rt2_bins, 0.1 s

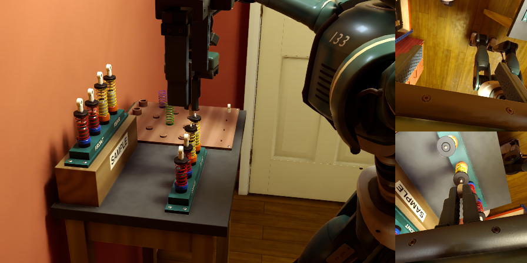R 405 -76 173, 0 -2 -100, -99 15 -1, 7. L 316 366 388, 0 0 -100, 0 -100 0, 110. Base. Camera 218 835 547, 17 -89 -43, -98 -19 1

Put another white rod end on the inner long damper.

0 128 128 122 128 128 128 255 128 128 128 128 128 128 0 128 128 128
